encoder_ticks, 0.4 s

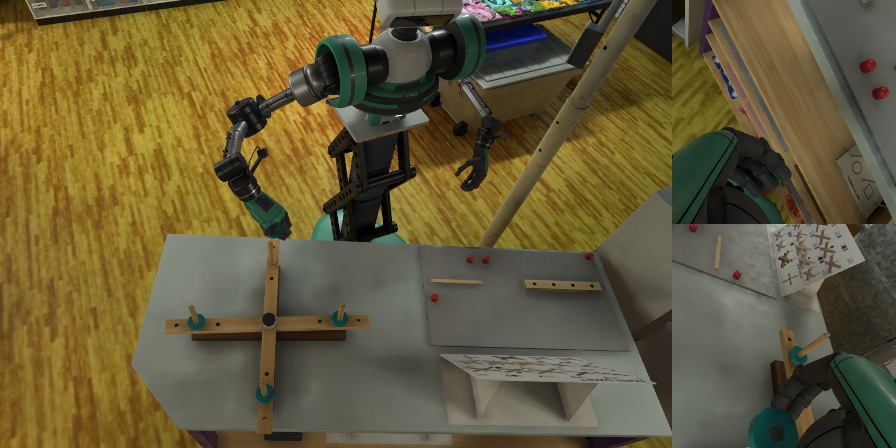R joints -32 51 56 106 90 -89 -48, 298 -511 1106, -1 0 -100, 81 58 -1, 37, tips 17 20 124, 24 72 125, 6 72 125, -10 43 56, -22 42 51. L joints -53 25 20 132 65 -56 61, 239 219 945, 12 -90 -41, -59 -40 71, 52, tips 15 -13 124, 21 -80 125, 4 -81 125, -12 -80 121, -27 -83 110. Torso joints 412. Base. Camera 960 -715 2077, -51 31 -80, 42 90 8
1688,2626,2684,3252,3072,1032,1499,37,17,20,124,24,72,125,6,72,125,-10,43,56,-22,42,51,1446,2330,2281,3549,2791,1416,2745,52,15,-13,124,21,-80,125,4,-81,125,-12,-80,121,-27,-83,110,412,0,0,2048

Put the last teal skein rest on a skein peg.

1680,2576,2690,3271,3049,1064,1451,22,17,33,122,23,64,124,6,66,123,-10,43,56,-21,41,51,1445,2330,2281,3548,2792,1416,2744,52,15,-13,124,21,-80,125,4,-82,125,-12,-80,122,-27,-82,109,412,0,0,2048
